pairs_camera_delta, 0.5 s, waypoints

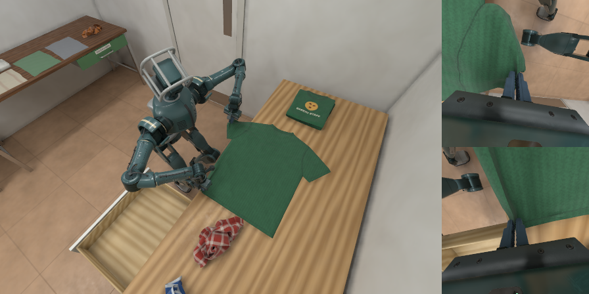R -103 236 1149, 3 57 82, 84 43 -34, 6. L 72 -181 1397, -7 52 85, -83 -50 24, 5. Base. Camera 1902, -4 -57 -82

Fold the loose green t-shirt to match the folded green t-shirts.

R: position x=-28 y=-14 z=+11 rotation rx=+0.6 ry=+0.0 rz=+0.4 grip=+1 | L: position x=-28 y=-14 z=+11 rotation rx=+1.0 ry=-1.4 rz=+1.5 grip=+2 | base forward=+0 left=+0 turn_left=+0.0
